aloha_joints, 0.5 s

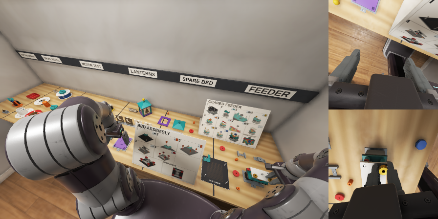R joints 44 29 27 89 0 35 32, 354 -478 901, 0 0 -100, -97 -23 0, 18. L joints 42 -13 15 128 0 50 -30, 235 348 1072, 1 1 -100, 21 -98 -1, 94. Torso joints 705. Base. Camera 20 23 1586, 69 22 -69, 30 -95 0
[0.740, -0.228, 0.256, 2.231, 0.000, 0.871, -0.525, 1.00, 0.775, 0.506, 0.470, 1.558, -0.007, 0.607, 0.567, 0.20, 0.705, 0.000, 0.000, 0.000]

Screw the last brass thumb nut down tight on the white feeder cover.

[0.740, -0.227, 0.256, 2.231, 0.000, 0.870, -0.525, 1.00, 0.776, 0.506, 0.472, 1.553, -0.002, 0.612, 1.704, 0.00, 0.705, 0.000, 0.000, 0.000]
